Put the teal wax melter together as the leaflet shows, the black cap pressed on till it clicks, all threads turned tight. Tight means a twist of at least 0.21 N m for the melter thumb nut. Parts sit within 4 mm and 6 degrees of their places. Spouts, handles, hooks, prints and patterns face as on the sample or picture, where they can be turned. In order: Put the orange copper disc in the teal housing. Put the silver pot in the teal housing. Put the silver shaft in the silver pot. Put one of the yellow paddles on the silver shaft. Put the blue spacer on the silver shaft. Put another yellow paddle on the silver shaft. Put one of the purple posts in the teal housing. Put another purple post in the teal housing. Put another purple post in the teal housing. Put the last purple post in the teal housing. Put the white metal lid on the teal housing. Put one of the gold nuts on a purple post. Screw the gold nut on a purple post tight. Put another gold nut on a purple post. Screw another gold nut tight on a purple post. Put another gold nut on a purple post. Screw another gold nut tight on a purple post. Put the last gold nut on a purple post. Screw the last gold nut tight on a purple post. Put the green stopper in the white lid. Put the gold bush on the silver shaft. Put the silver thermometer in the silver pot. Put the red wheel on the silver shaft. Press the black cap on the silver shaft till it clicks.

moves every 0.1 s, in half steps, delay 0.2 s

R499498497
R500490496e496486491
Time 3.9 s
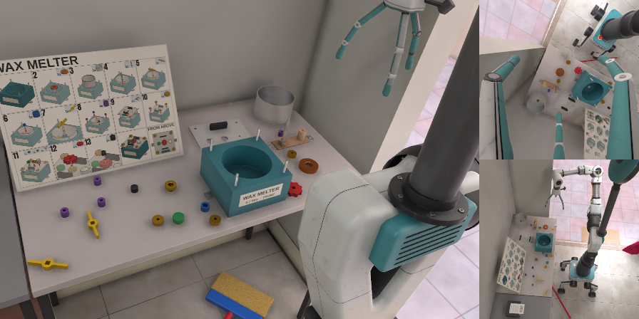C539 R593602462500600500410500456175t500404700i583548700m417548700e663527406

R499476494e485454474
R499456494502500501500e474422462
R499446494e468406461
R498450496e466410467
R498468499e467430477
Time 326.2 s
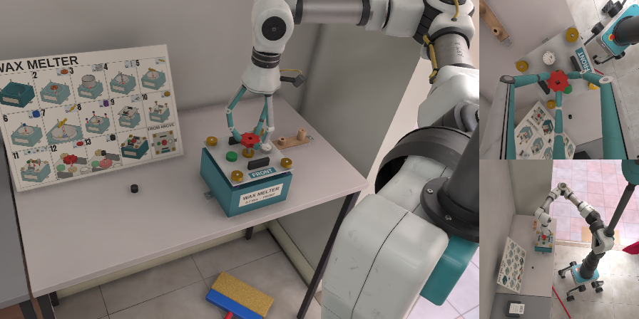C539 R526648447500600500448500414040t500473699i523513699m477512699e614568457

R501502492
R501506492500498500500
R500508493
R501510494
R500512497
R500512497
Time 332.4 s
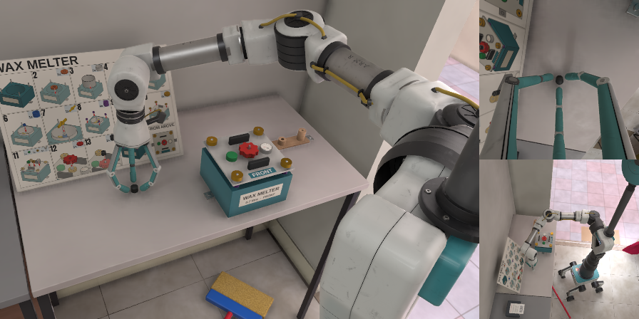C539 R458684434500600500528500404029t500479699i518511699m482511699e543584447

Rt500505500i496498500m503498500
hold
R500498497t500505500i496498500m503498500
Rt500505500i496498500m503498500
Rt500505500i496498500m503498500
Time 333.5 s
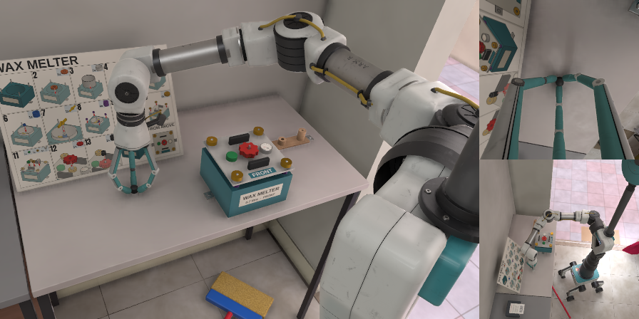C539 R459685434500600500528500404015t500488700i512508700m486508700e543584447

R500498497
Rt500511497i483491493m517491493
Rt500510497
hold
hold
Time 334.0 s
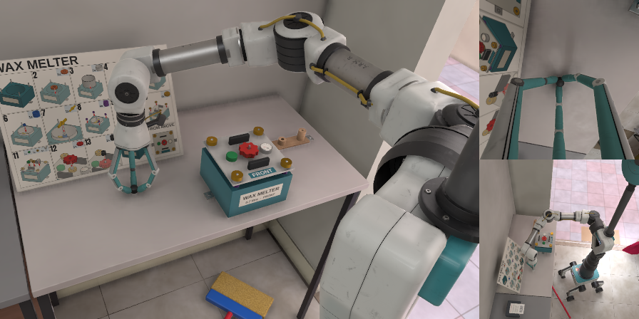C539 R459685434500600500528500404012t500490698i511506699m487507699e543584447

R513472501
R527446503
R553420509i482492493
R578410513
R598410516
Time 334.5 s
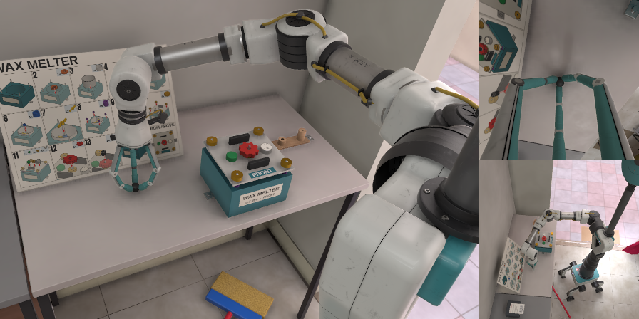C539 R460682434500600500528500404012t500490698i511506699m487507699e544582448

R606410517
R609414518
R612416518
R614422518i482492493m518492493
R617428519499500498500e625468516
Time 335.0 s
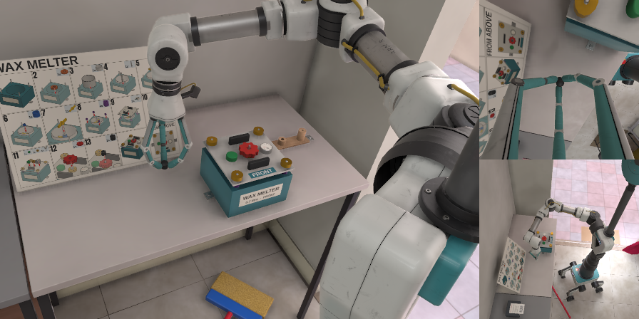C539 R477665437499600501528501404012t500490698i511507699m487507699e564572456

R623440520
R627452522
R631464521
R628474521
R612488518
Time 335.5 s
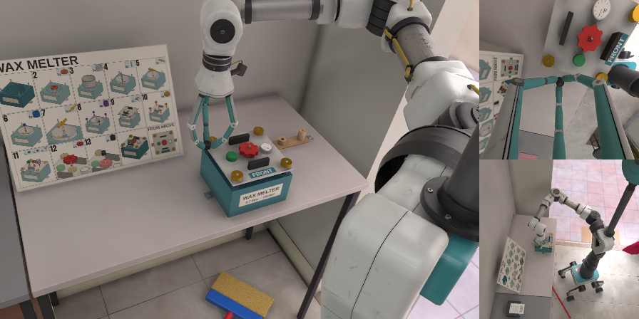C539 R504650442499600500528500404012t500490698i511507699m487507699e591566459

R588500513
R554504506
R526504501i482493493m519493493
hold
hold
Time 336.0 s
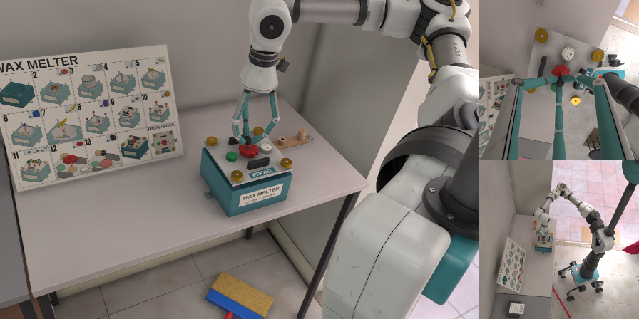C539 R525648446499600500528500404012t500490698i511507699m487507699e613569457

hold
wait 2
R499500498
R498504501
R498506501
R498508501
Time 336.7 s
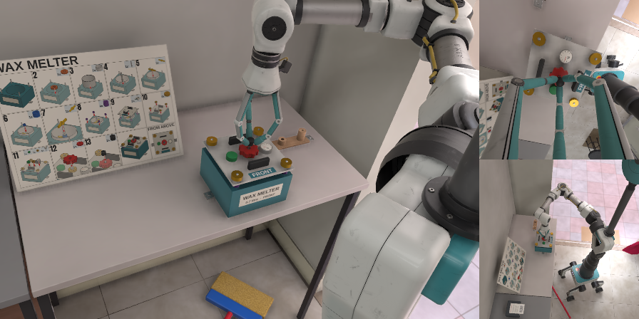C539 R526648447500600500528500404012t500490698i511507699m488508699e614569457

R500508500
R500510497
R500510497t500509497i481493492m517491493
R500510497
R500510497
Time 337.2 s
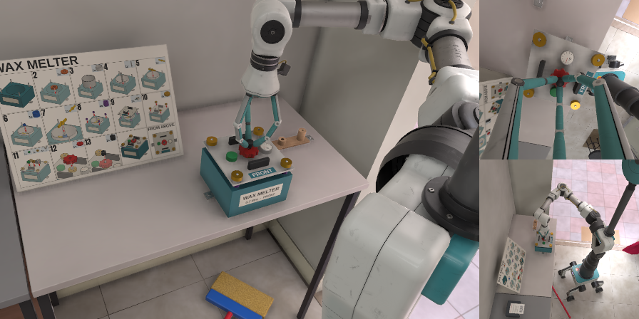C539 R526651447500600500528500404012t500490698i511507699m488508699e614570457

R500508497
hold
Ri483493494m519493493
R500498497
hold
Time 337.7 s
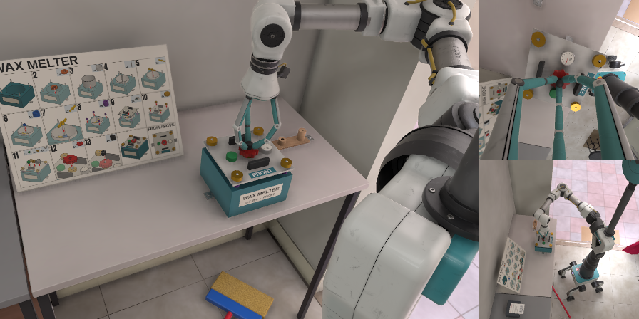C539 R526652447500600500528500404012t500490698i510508698m487507699e614571457

hold
hold
hold
hold
R499498496t500505499i491495497m511496497
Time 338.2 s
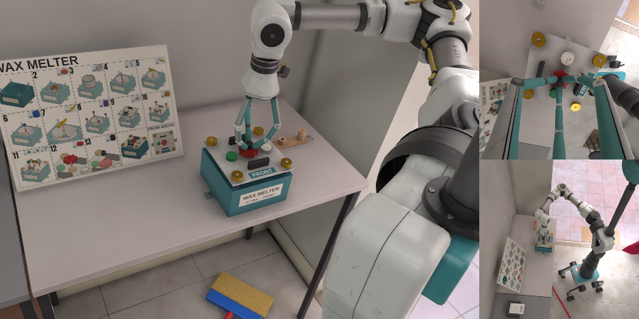C539 R526652447500600500528500404012t500490698i510508698m487507699e614571457

Rt500501500i499500500m501500500
Rt500499500i501501500m499500500
Rt500499500i501501500m499501500
Rt500498500i501501500m499501500
hold
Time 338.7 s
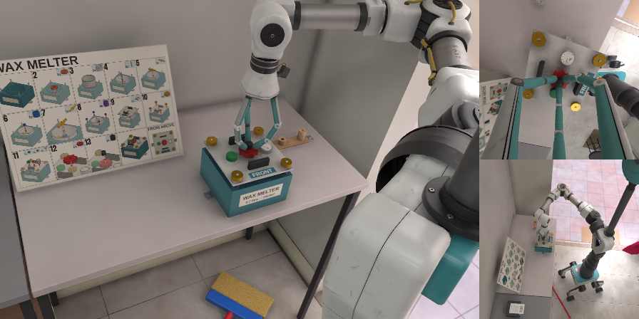C539 R526652447500600500528500404016t500488699i512509699m485508699e614570457

hold
Rm501499500
R500492497t500497500i501500500
R499480496i502500500
R501470494t500497500m500501500
